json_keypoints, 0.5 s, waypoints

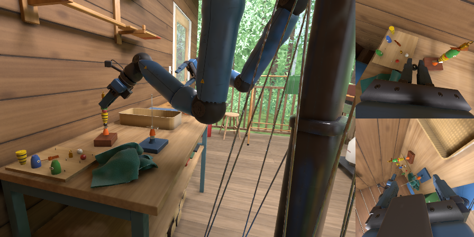R 581 -122 307, 17 77 -62, 0 -63 -78, 94. L 512 354 217, 54 46 -70, 65 -76 0, 17. Base. Camera -250 645 348, 73 -65 -24, -66 -75 2
{"right": {"points": [559.9, -213.6, 381.5, 580.7, -85.8, 351.6, 580.9, -157.4, 262.9]}, "left": {"points": [447.4, 298.8, 301.8, 524.0, 340.2, 217.2, 500.0, 368.1, 217.2]}, "base": [0.0, 0.0, 0.000]}

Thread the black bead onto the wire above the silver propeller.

{"right": {"points": [559.9, -213.5, 381.5, 580.7, -85.7, 351.6, 580.9, -157.3, 262.9]}, "left": {"points": [395.5, 193.1, 339.2, 472.4, 231.1, 254.1, 455.1, 254.7, 254.1]}, "base": [0.0, 0.2, 0.000]}
